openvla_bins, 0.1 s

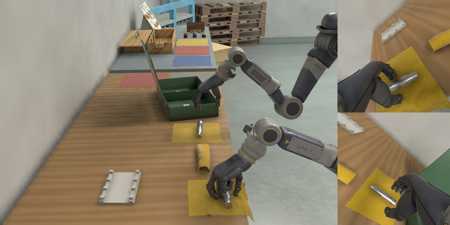R 159 -19 1573, 4 92 38, -100 1 8, 50, tips 15 14 124, 21 79 126, 4 79 125, -12 80 122, -28 81 109. L 173 246 1181, 4 92 39, 100 -7 6, 45, tips 15 -17 125, 24 -77 125, 7 -77 125, -10 -40 66, -21 -40 59. Base. Camera 1542, -4 -92 -38

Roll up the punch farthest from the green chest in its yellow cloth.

128 128 128 128 128 128 133 128 128 128 128 128 128 128 128 128 128 128 128 128 128 128 128 127 127 128 128 129 121 128 128 128 128 128 128 128 128 128 128 128 128 128 128 128 128 128 128
